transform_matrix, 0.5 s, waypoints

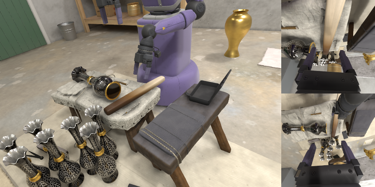R 432 30 589, 0 0 -100, 0 100 0, 68. L 396 98 357, 41 -9 -91, 22 98 0, 62. Camera 880 514 699, -61 -55 -57, -59 80 -13
right matrix: -1.000 0.000 -0.001 0.432 0.000 1.000 -0.002 0.030 0.001 -0.002 -1.000 0.589; gripper: 0.068
left matrix: -0.886 0.215 0.410 0.396 0.197 0.977 -0.088 0.098 -0.420 0.003 -0.908 0.357; gripper: 0.062

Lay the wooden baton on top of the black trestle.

right matrix: -1.000 0.000 0.000 0.432 0.000 1.000 -0.001 0.030 0.000 -0.001 -1.000 0.589
left matrix: -0.885 0.215 0.414 0.406 0.193 0.977 -0.096 0.097 -0.424 -0.005 -0.905 0.281
